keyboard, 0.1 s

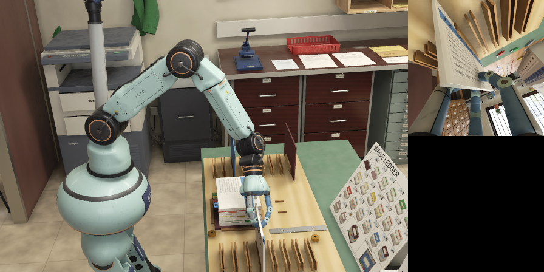R 118 914 1244, 2 77 -64, 52 -55 -65, 1, tips 0 -7 146, 10 6 147, -5 2 145. Base. Camera 1058, -2 44 90, 100 5 0

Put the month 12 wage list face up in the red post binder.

> r12 w1 z22
